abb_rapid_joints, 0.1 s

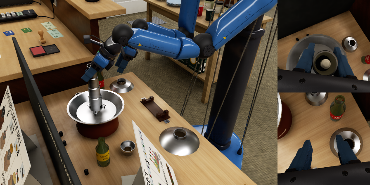R joints 0 -4 120 -10 -91 -159, 487 -254 163, 42 -18 -89, -39 -92 0, 53. L joints -24 41 68 12 -70 162, 716 -115 265, 48 -43 -77, -66 -75 0, 40. Torso joints 716. Base. Camera 1050 693 769, -48 -67 -57, -81 58 1
T_ROB_R: MoveAbsJ [-0.2,-4.1,120.3,-10.4,-90.8,-159.4], vmax, fine, tool0;
T_ROB_R: g_MoveTo 52.5;
T_ROB_L: MoveAbsJ [-24.0,40.8,68.0,11.9,-70.5,162.3], vmax, fine, tool0;
T_ROB_L: g_MoveTo 40.0;
Set_torso [716.0];
Set_base [0.0,0.0,0.0];

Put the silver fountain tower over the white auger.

T_ROB_R: MoveAbsJ [-0.3,-4.2,120.4,-10.4,-90.8,-159.4], vmax, fine, tool0;
T_ROB_L: MoveAbsJ [-24.0,40.6,68.0,11.8,-70.4,162.2], vmax, fine, tool0;
T_ROB_L: g_MoveTo 30.1;
Set_base [0.2,0.1,0.0];
